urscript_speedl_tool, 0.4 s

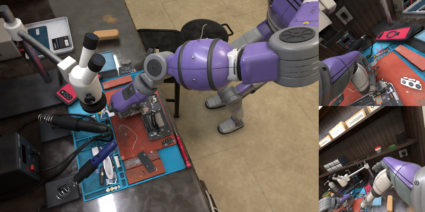R -104 349 762, 7 47 -88, -98 -13 -15, 96, tips 15 -12 123, 21 106 124, 4 106 125, -13 107 122. L -92 655 368, -1 100 0, 94 1 34, 8, tips 18 -30 107, 18 -62 108, 6 -44 67, -10 -42 60. Camera 676, 1 86 51, 100 -1 0

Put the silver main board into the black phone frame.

speedl(in_tool([0.000, 0.000, 0.000, 0.00, 0.00, 0.00]), a=5) # right
rq_move(0) # right
set_thumb([0.000, 0.000, 0.000]) # right
set_index([0.000, 0.000, 0.000]) # right
set_middle([0.000, 0.000, 0.000]) # right
set_ring([0.000, 0.000, 0.000]) # right
speedl(in_tool([0.026, 0.050, -0.007, -0.02, 0.00, 0.03]), a=5) # left
rq_move(255) # left
set_thumb([-0.001, -0.005, -0.002]) # left
set_index([0.000, 0.007, -0.002]) # left
set_middle([0.000, -0.002, -0.008]) # left
set_ring([0.000, -0.003, -0.006]) # left
